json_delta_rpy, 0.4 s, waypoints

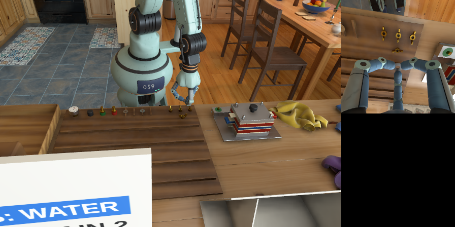R 340 56 102, 0 -1 -100, 61 79 -1, 15, tips 0 -16 132, 13 8 132, -14 8 131. Base. Camera 1040 -329 681, -70 32 -63, 38 92 5

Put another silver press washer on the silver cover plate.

{"arm": {"position": {"x": 80.5, "y": 111.5, "z": 41.5}, "rotation": {"roll": 1.1, "pitch": -0.1, "yaw": 9.3}, "grip": 0.00, "thumb": {"thumb_x": 0.0, "thumb_y": 1.5, "thumb_z": -1.1}, "index": {"index_x": -3.8, "index_y": -2.0, "index_z": -2.6}, "middle": {"middle_x": 4.1, "middle_y": -1.9, "middle_z": -2.0}}, "base": {"forward": -0.1, "left": 0.0, "turn_left": 0.0}}
